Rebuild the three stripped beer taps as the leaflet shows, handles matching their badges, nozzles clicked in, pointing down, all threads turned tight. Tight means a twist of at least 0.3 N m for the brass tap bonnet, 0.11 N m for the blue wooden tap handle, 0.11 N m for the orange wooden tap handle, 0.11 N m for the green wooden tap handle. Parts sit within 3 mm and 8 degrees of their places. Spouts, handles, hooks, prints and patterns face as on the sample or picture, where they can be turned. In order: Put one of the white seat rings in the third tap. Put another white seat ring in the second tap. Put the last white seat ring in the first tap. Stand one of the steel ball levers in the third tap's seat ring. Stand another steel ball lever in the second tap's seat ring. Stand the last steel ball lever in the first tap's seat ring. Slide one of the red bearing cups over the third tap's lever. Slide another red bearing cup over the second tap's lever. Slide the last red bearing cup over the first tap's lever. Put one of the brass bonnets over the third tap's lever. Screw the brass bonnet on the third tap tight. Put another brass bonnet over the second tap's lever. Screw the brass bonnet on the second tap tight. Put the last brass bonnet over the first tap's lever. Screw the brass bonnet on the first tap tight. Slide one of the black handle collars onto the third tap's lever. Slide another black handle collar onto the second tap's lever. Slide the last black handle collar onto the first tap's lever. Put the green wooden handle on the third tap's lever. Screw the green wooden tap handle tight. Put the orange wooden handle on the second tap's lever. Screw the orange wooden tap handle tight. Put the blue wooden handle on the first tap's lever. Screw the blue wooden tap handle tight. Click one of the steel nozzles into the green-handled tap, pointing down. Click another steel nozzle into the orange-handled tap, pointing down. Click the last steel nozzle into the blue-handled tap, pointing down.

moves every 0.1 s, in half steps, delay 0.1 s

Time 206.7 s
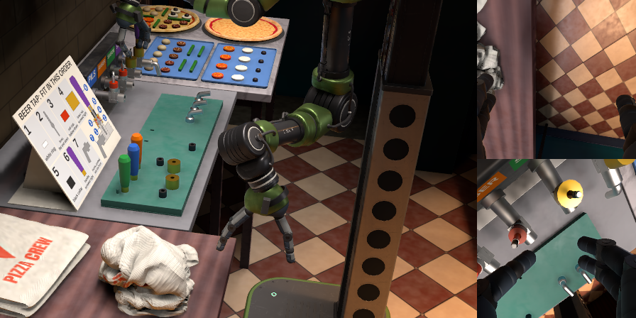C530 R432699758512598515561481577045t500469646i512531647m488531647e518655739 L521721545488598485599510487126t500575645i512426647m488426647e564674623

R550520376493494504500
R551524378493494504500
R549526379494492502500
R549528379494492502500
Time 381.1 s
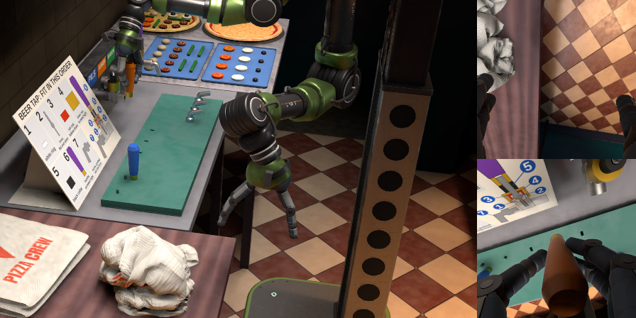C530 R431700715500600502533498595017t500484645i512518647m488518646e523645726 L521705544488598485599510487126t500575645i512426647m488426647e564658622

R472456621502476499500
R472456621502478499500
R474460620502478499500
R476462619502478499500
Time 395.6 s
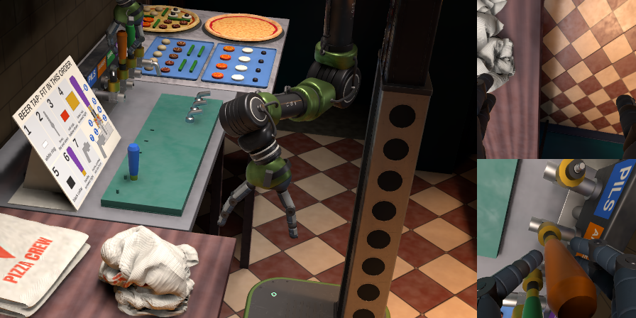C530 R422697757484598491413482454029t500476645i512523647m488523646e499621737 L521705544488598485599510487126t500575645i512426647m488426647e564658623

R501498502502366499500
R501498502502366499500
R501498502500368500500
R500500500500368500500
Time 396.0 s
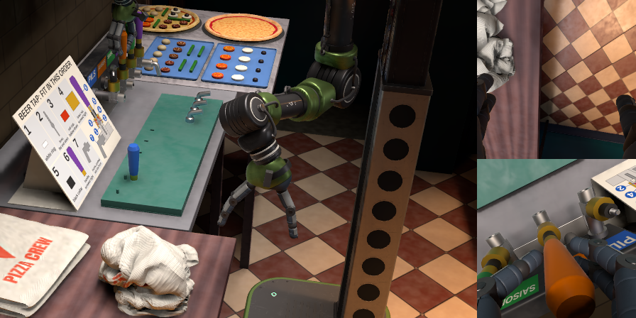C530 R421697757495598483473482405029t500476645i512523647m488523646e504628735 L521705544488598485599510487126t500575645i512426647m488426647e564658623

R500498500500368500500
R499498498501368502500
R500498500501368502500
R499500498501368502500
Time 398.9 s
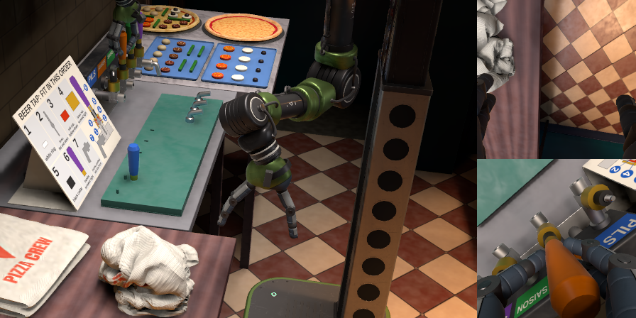C530 R422697757486598489423482439016t500483644i512516647m488516646e499622737 L521705545488598485599510487126t500575645i512426647m488426647e564658623

R505496496499632498500
R503496497499632498500
R503498497499634498500
R503498497500634500500
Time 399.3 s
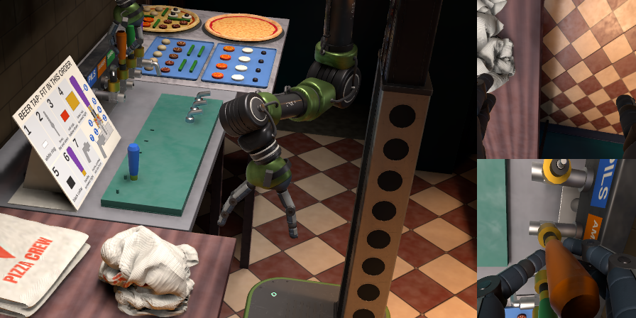C530 R422697757482598502402482512016t500483644i512516646m488515646e496617740 L521705545488598485599510487126t500575645i512426647m488426647e564658623

R503498497500634500500
R501498497500632500500
R499496498498632501500
R499498498498632501500
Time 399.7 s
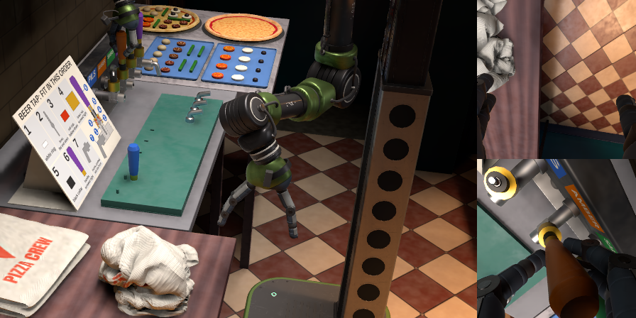C530 R421697756489598515440482578016t500483644i512516646m488515646e500621742 L521705545488598485599510487126t500575645i512426647m488426647e564658623

R499498498498634501500
R499498498500634500500
R500498500500632500500
R500498500501632502500
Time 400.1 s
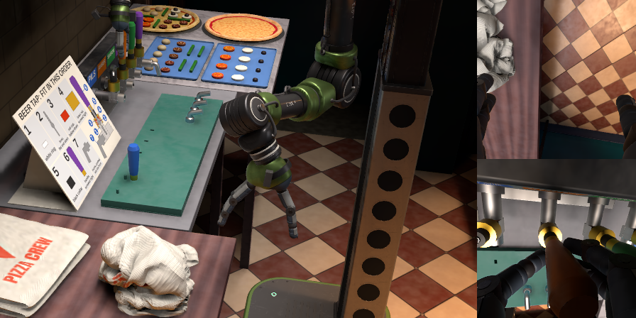C530 R421697756503598518514482597016t500483644i512516646m488515646e506628741 L521705545488598485599510487126t500575645i512426647m488426647e564658623

R501498502501632502500
R501498502501632502500
R501498502501632502500
R501498502501632502500
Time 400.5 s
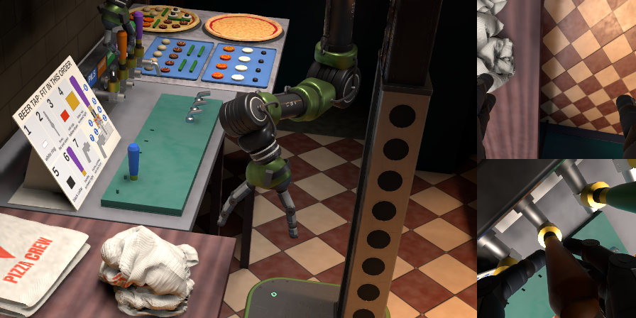C530 R421697757515598511579482558016t500483644i512515646m488515646e511634739 L521705544488598485599510487126t500575645i512426647m488426647e564658623

R501498502501626502500
R501498502501588502500
R500498500501546502500
Rt500509497i500492497m500493497
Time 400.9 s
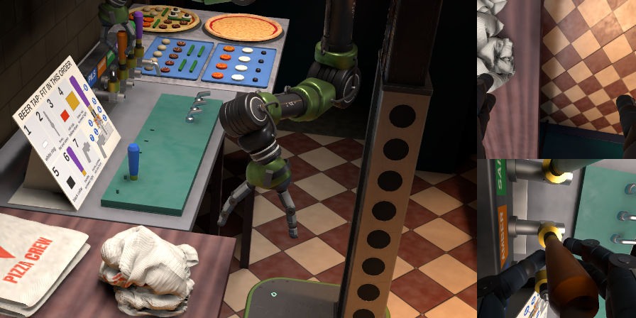C530 R421697757518598500598482498016t500483644i512515646m488515646e513636737 L521705544488598485599510487126t500575645i512426647m488426647e564658623

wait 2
Rt500507498i500494498m500494498
Rt500502499i500498499m500498499
R504496499500498500500t500499500i500501500m500501500
R504498499500490500500t500498500i500502500m500502500
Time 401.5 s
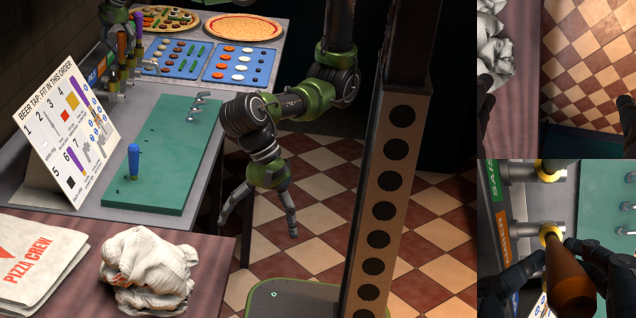C530 R421697757517598500598483495017t500482645i512516646m488516646e513636737 L521705545488598485599510487126t500575645i512426647m488426647e564658623

R504498499500454500500t500497500i500503500m500503500
R503498497499412498500t500497500i500504500m500504500
R503498497498382501500t500497500
R503498497498370501500t500499500i500504500m500503500
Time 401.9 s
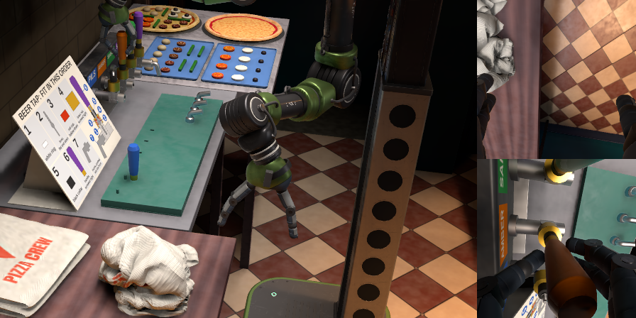C530 R421697757518598506595482526024t500478645i512520647m488519646e512635738 L521705544488598485599510487126t500575645i512426647m488426647e564658623

R503498497498368501500t500499500m500503500
R505498496500366500500t500499500
R504498499498366501500
R506498498498366501500
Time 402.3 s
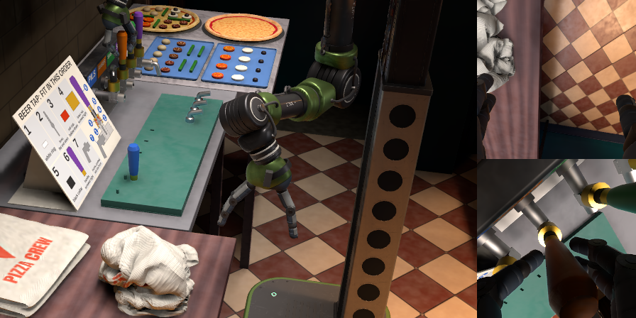C530 R421697756509598516548482586029t500477645i512523647m488522646e508630740 L521705545488598485599510487126t500575645i512426647m488426647e564658623

R506496500498368501500
R506498500500368500500
R506498500500368500500
R506498500499368498500
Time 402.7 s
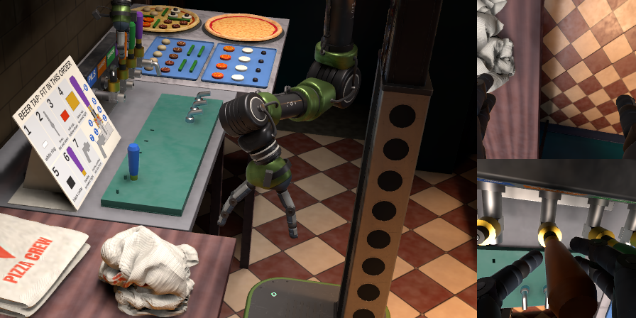C530 R422697756494598517473482595029t500476645i512523647m488523646e502624742 L521705545488598485599510487126t500575645i512426647m488426647e564658623

R506496500499368498500
R504496501499368498500
R505498503500366500500
R505498503500366500500
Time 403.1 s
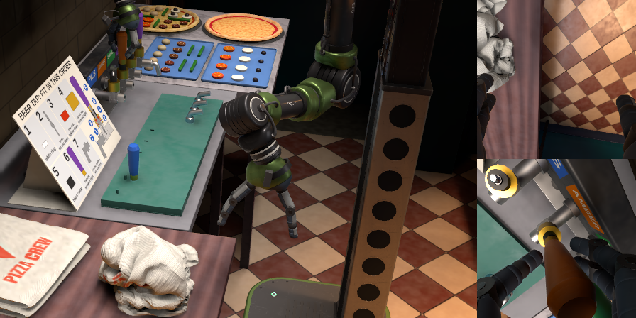C530 R422697757484598509414482547029t500476645i512523647m488523646e497618741 L521705544488598485599510487126t500575645i512426647m488426647e564658623

R505496503500366500500
R505496503499368498500
R503498503499368498500
R503498501502368499500
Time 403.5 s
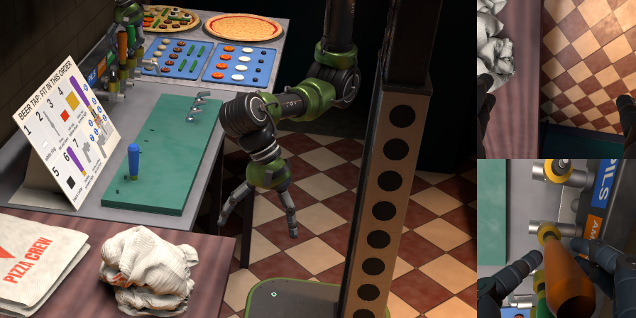C530 R422697757483598494406482472029t500476645i512523647m488523646e498619738 L521705544488598485599510487126t500575645i512426647m488426647e564658623

R501498502502366499500
R501498502502366499500
R501498502500366500500
R500500500500368500500
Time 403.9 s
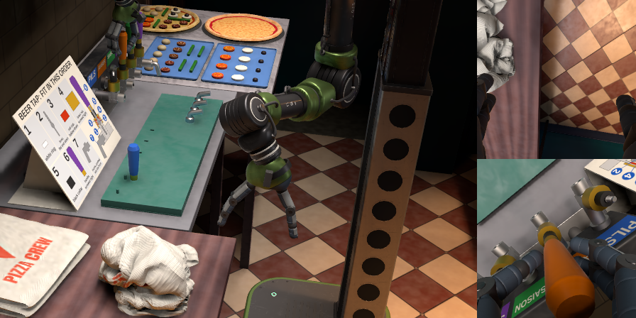C530 R421697757492598484454482413029t500476645i512523647m488523646e503626735 L521705544488598485599510487126t500575645i512426647m488426647e564658623

R500498500501368502500
R498498501501368502500
R500498500501368502500
R500498500500368500500
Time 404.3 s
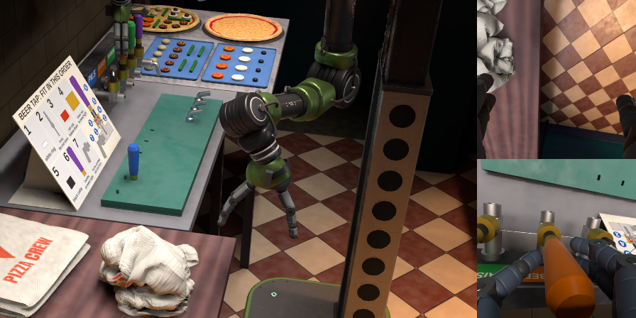C530 R421697757506598483530482406029t500476645i512523647m488523646e509633735 L521705544488598485599510487126t500575645i512426647m488426647e564658623

R501500497500368500500
R499498498501374502500
R500500500501412502500
R501498502501454502500
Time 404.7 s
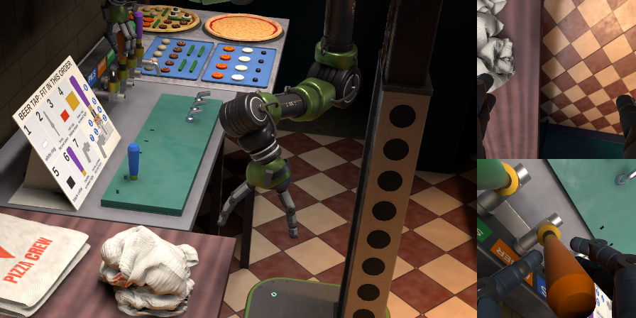C530 R421697757516598492587482454029t500476645i512523647m488523646e512635736 L521705544488598485599510487126t500575645i512426647m488426647e564658623

hold
hold
hold
Rt500503500i500496500m500497500
Rt500504500i500495500m500496500
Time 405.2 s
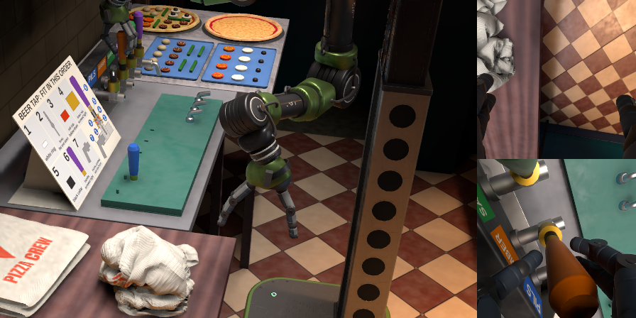C530 R421697757517598494592482464029t500477645i512522647m488523646e512636736 L521705544488598485599510487126t500575645i512426647m488426647e564658623

R502498499500502500500i500495500
R502498499500504500500t500504500i500495500m500496500
Rt500504500i500495500m500496500
R504498501500510500500t500504500i500495500m500496500
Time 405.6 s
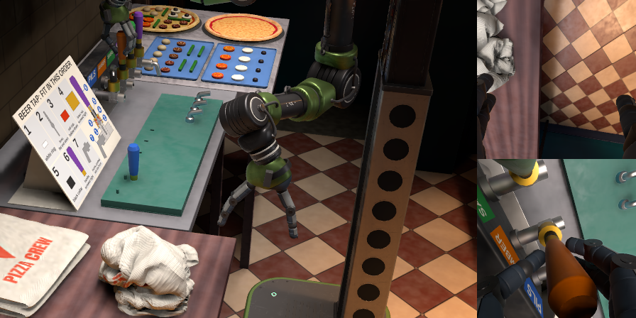C530 R421697757517598494591482463020t500481645i512518647m488518646e512635736 L521705544488598485599510487126t500575645i512426647m488426647e564658623

R505498503500544500500t500499500i500500499m500496500
R505500503500586500500t500506498i500494498m500496499
R505500503500616500500t500518492i500486494m500488495
R505498503500628500500t500529485i500478490m500481491
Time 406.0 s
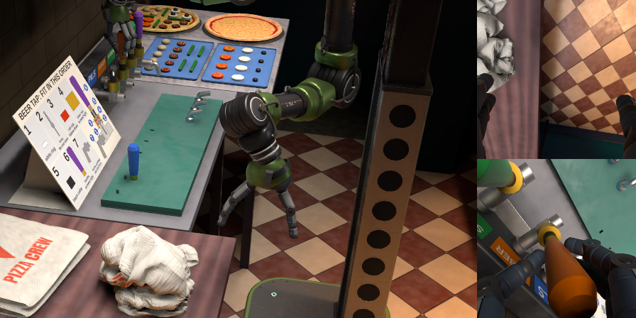C530 R421697757513598487569482430017t500482645i512516646m488516646e511635735 L521705545488598485599510487126t500575645i512426647m488426647e564658623

R505498503503630501500t500530484i500476489m500479490
R505496503503630501500t500528485m500479490
R504496501502630499500i500475489
R506496500500630500500
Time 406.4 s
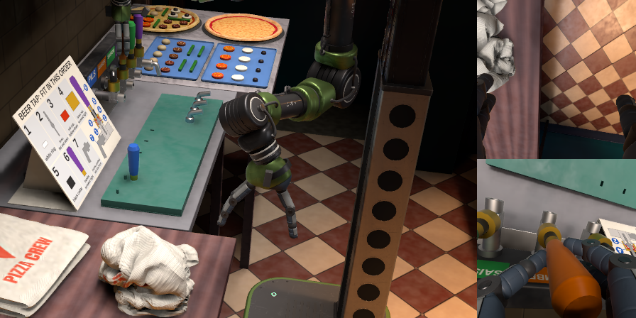C530 R422697757500598482501482402014t500484644i512516646m488515646e507630735 L521705544488598485599510487126t500575645i512426647m488426647e564658623

R506498498500630500500i500476489
R506498498500630500500
R506498498500630500500
R506496498500630500500
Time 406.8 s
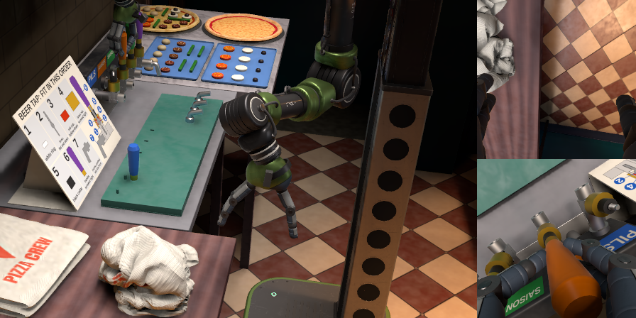C530 R422698757487598487432482429014t500484644i512515646m488515646e501624736 L521705545488598485599510487126t500575645i512426647m488426647e564658623

R503496497499630498500
R503496497499630498500
R503496497499630498500
R503496497500630500500
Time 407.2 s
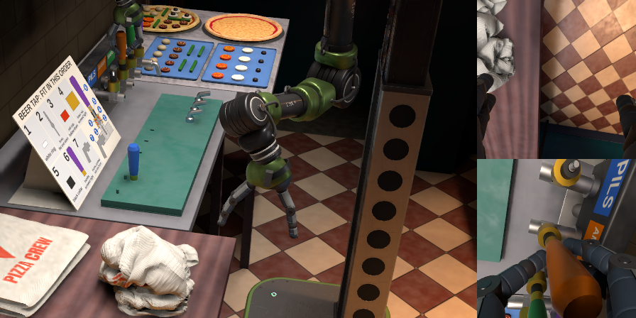C530 R422698757482598499402482498014t500484644i512515646m488515646e496617739 L521705545488598485599510487126t500575645i512426647m488426647e564658623

R503496497500630500500
R503496497500632500500
R501496497500632500500
R501498497500630500500
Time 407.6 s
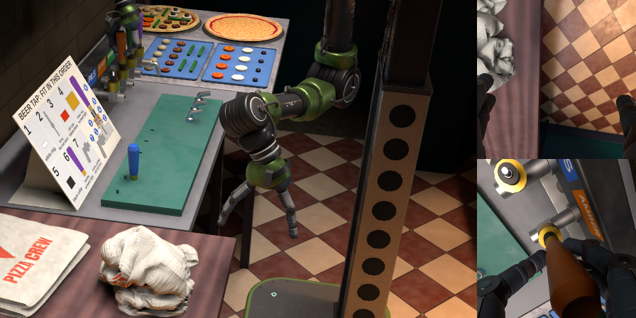C530 R422697756487598513429482568014t500484644i512515646m488515646e498619741 L521705545488598485599510487126t500575645i512426647m488426647e564658623

R501498497498630501500
R499498498498630501500
R499498498498630501500
R500498500500630500500
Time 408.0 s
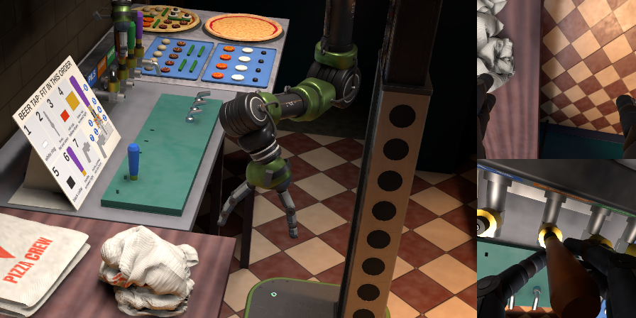C530 R421698756499598518496482598014t500484644i512515646m488515646e504626742 L521705545488598485599510487126t500575645i512426647m488426647e564658623

R500498500500630500500
R501498502500628500500
R500498500501616502500
R500498500501602502500
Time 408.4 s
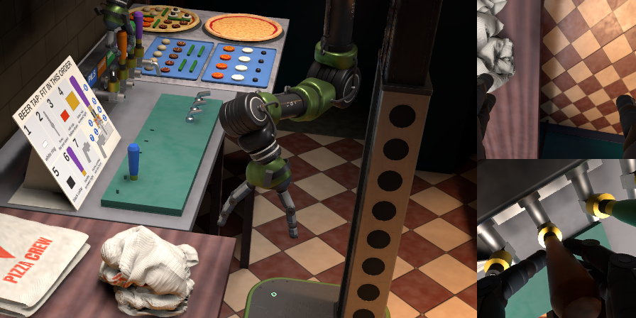C530 R421698756512598514565482574014t500484644i512515646m488515646e509632740 L521705544488598485599510487126t500575645i512426647m488426647e564658623

R501496502501592502500
R501496502499584503500
R501496502499558503500
R502496499501530502500
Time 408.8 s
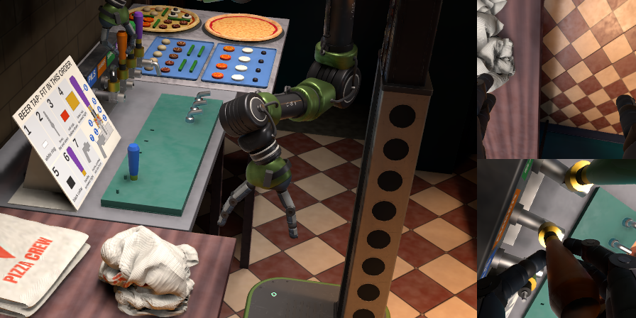C530 R421698756516598506592483534014t500484644i512515646m488515646e512635738 L521705544488598485599510487126t500575645i512426647m488426647e564658623

R502496499500510500500
hold
hold
hold
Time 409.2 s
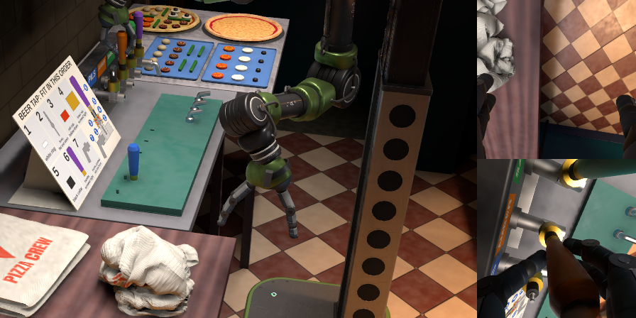C530 R421698757517598505594482531014t500484644i512515646m488515646e512635738 L521705545488598485599510487126t500575645i512426647m488426647e564658623

hold
R503496501500526500500t500526486m500478489
R503496501500544500500
R503496501500542500500
hold
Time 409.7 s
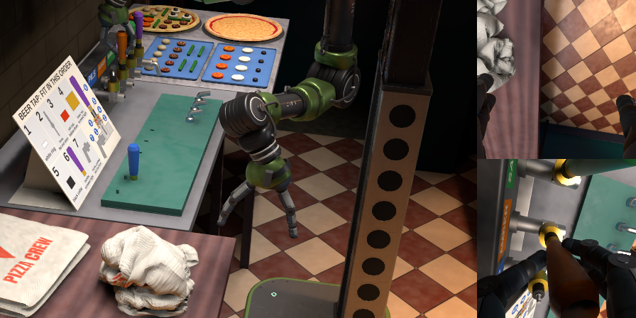C530 R421698757517598502597482514014t500484644i512514646m488517646e512635738 L521705545488598485599510487126t500575645i512426647m488426647e564658623

R503498497500510500500
hold
Rt500526487i500479490m500475488
R503498497500500500500t500520491i500484493m500481492
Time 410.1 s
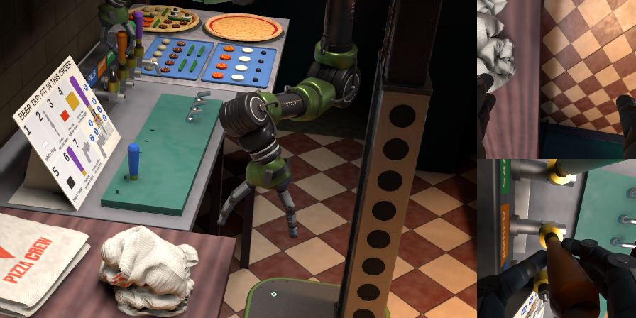C530 R421698757517598502598483511013t500484644i512513646m488517646e513635738 L521705545488598485599510487126t500575645i512426647m488426647e564658623

R504498499502486499500t500507498i500494498m500493498
R502496499500472500500t500499500i500501500m500501500
R502496499500474500500t500498500i500502500m500502500
R502496499500484500500t500497500i500503500m500503500
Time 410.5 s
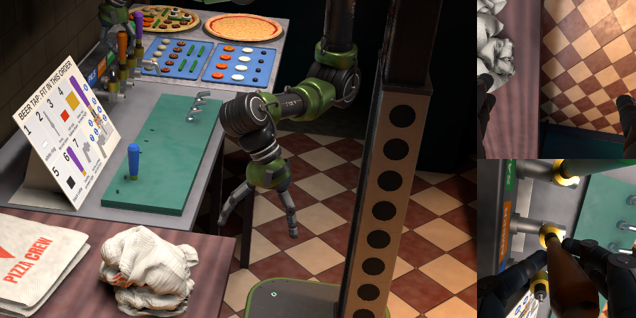C530 R420697757517598504596483522018t500482644i512515646m488520647e512635738 L521705545488598485599510487126t500575645i512426647m488426647e564658623

Rt500497500i500504500
hold
Ri500502500
Ri500504500m500501500
Rt500498501i500504500
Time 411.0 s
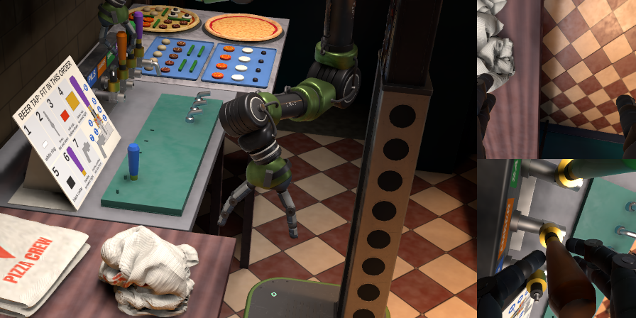C530 R420697757517598505595483524023t500479644i512518646m488521647e512635738 L521705544488598485599510487126t500575645i512426647m488426647e564658623

R504498499t500495501i500507500m500504500
R510494492t500491501i500509501m500508500
R517490480500496500500
R526488451498490501500
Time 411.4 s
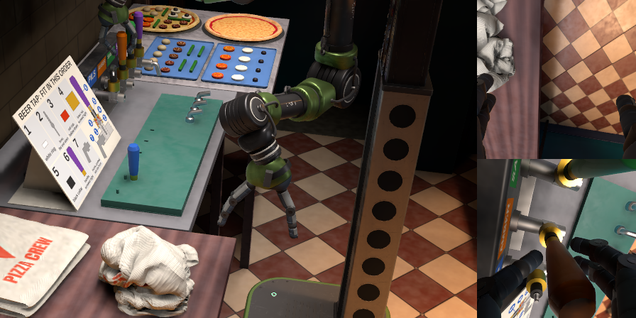C530 R421697756517598505595483524035t500474645i512526646m488526647e513636737 L521705544488598485599510487126t500575645i512426647m488426647e564658623

R531490422497482503500i500502500
R537498395497476503500
R536504379497474505500t500499500
R534508371496472506500
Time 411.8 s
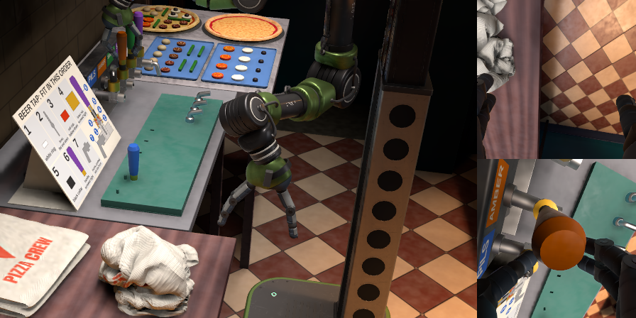C530 R426696743515599505592484535042t500470645i512529647m488529647e521642731 L521705545488598485599510487126t500575645i512426647m488426647e564658623

R531512370496472506500
R529514371495472504500
R530516372495472504500
R527516371495472504500
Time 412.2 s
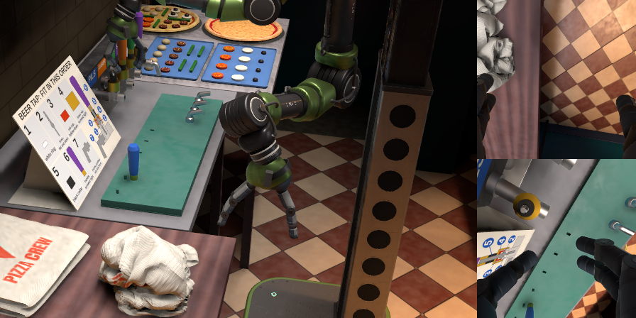C530 R431698720511599505586488550042t500470645i512529647m488529647e527647723 L521705544488598485599510487126t500575645i512426647m488426647e564658623

R529518371495470504500
R527518371496470506500
R527520371496470506500
R525522372496472506500
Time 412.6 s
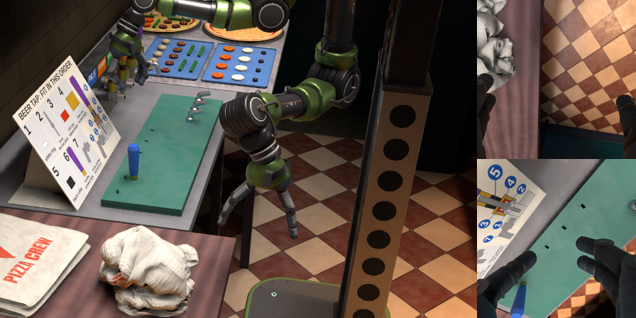C530 R435701698507600505576491565042t500470645i512529647m488529647e531648717 L521705544488598485599510487126t500575645i512426647m488426647e564658623

R523524372495472504500
R523526372495472504500
R523528372493472504500
R525528376494472506500
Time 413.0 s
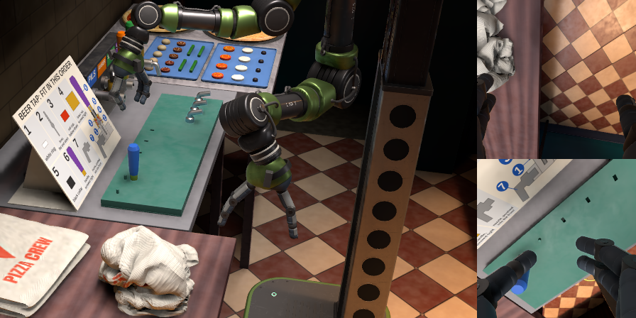C530 R439706675504600504564495577042t500470645i512529647m488529647e531648710 L521705544488598485599510487126t500575645i512426647m488426647e564658622

R523530383496474506500
R520530399496476506500
R515530417497480503500
R512528446
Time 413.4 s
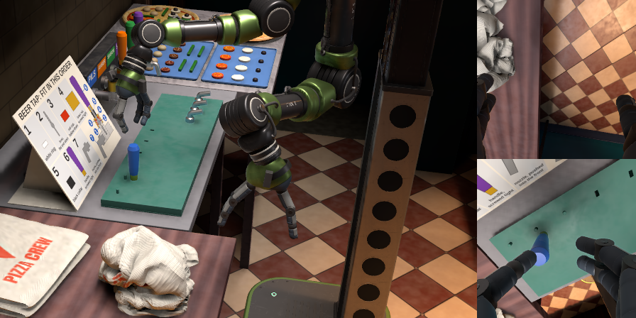C530 R442711655501600502551498586042t500470645i512529647m488529647e529646704 L521705544488598485599510487126t500575645i512426647m488426647e564658622

R506520468496492501500
R504512488
hold
hold
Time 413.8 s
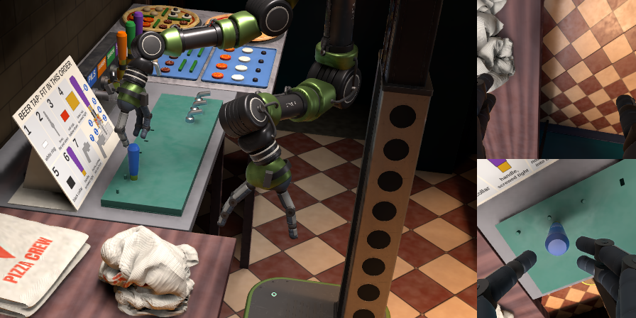C530 R443715649500600500547500588042t500470645i512529647m488529647e528645702 L521705544488598485599510487126t500575645i512426647m488426647e564658623

hold
hold
hold
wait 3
R503512503
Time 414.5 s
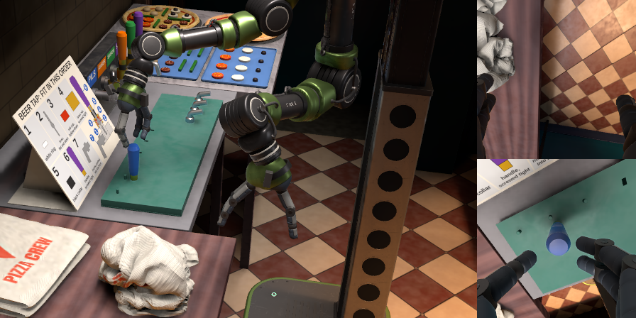C530 R443715649500600500547500588042t500470645i512529647m488529647e528645702 L521705544488598485599510487126t500575645i512426647m488426647e564658622

R502528506
R502548506
R501558504
R503562501
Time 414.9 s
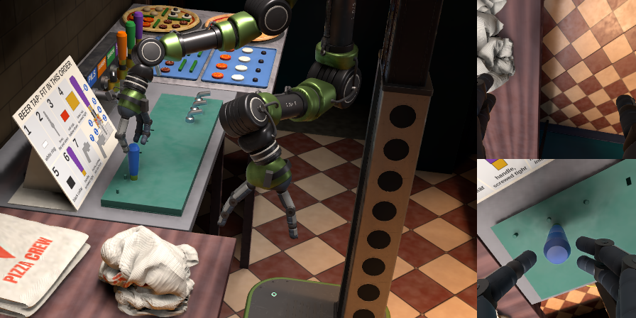C530 R443722650500600500547500588042t500470645i512529647m488529647e527644701 L521705544488598485599510487126t500575645i512426647m488426647e564658623

R503558501
R503550501
R503540501501500502500
R503528503
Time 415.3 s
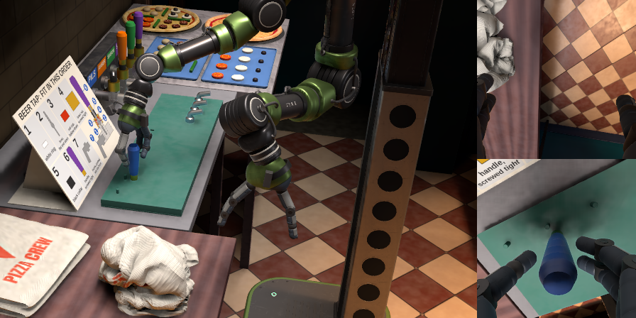C530 R443731650500600500547500588042t500470645i512529647m488529647e523641699 L521705544488598485599510487126t500575645i512426647m488426647e564658623

R503516501
R503508503
R503502501
hold
